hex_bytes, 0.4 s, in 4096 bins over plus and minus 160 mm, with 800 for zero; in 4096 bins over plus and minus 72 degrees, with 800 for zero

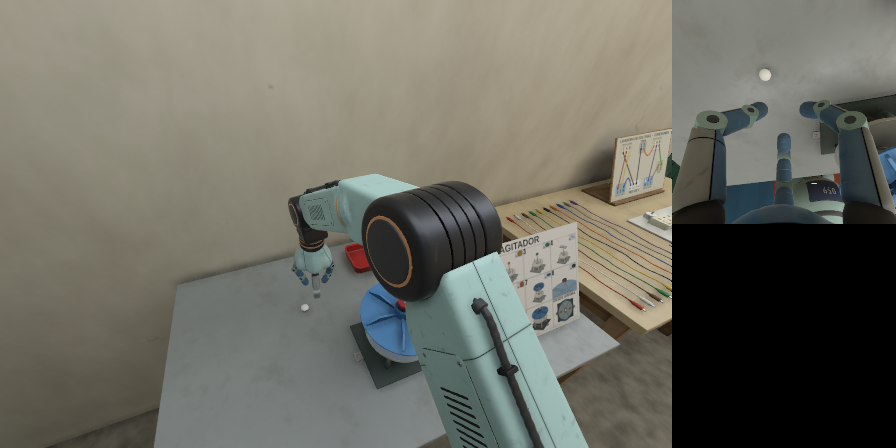R -57 577 475, 1 100 1, 93 0 -36, 42, tips 0 -30 146, 25 14 147, -25 14 146. Base. Camera 721, 0 61 79, 100 0 0

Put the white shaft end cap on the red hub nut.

812617B637FA7FE715B25800800800800800800800800800800800800
